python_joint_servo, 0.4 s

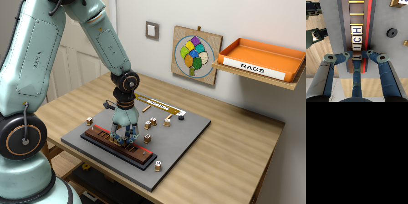R joints 35 14 135 12 24 5, 258 -196 82, 1 0 -100, 63 -77 0, 15, tips 0 -18 146, 16 9 146, -8 4 142. Torso joints 272. Base. Camera -491 -450 739, 83 18 -53, 23 -97 4
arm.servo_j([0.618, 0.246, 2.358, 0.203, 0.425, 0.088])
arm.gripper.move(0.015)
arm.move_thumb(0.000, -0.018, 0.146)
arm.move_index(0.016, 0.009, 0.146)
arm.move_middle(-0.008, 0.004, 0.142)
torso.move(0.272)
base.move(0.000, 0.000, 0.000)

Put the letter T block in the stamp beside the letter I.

arm.servo_j([0.616, 0.259, 2.360, 0.207, 0.409, 0.083])
arm.gripper.move(0.000)
arm.move_thumb(0.000, -0.010, 0.142)
arm.move_index(0.009, -0.001, 0.141)
arm.move_middle(-0.007, 0.004, 0.142)
